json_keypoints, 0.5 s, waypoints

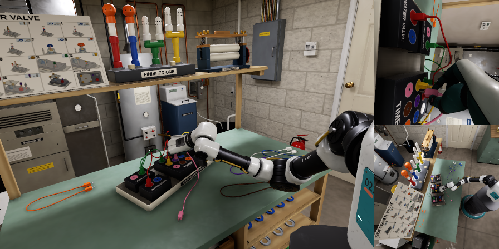R 541 -506 120, 28 -67 -69, 94 33 6, 1, tips 14 36 124, 16 60 125, 7 45 63, -10 43 56, -22 42 51. Base. Camera 284 299 547, 23 -92 -32, -97 -22 -6
{"arm": {"points": [507.8, -425.2, 202.8, 531.3, -509.0, 119.5, 551.2, -502.1, 120.8], "thumb": [13.8, 36.0, 124.3], "index": [15.6, 59.6, 125.4], "middle": [7.0, 44.6, 63.1], "ring": [-10.0, 43.4, 55.9], "little": [-22.0, 41.8, 51.1]}, "base": [0.0, 0.0, 0.000]}

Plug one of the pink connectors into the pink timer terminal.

{"arm": {"points": [508.7, -427.5, 188.9, 532.8, -511.0, 105.6, 551.7, -504.5, 106.9], "thumb": [14.8, 43.0, 122.3], "index": [16.6, 52.5, 123.4], "middle": [6.8, 44.6, 65.2], "ring": [-9.9, 42.4, 56.9], "little": [-21.0, 40.8, 52.1]}, "base": [-0.1, -0.1, 0.000]}
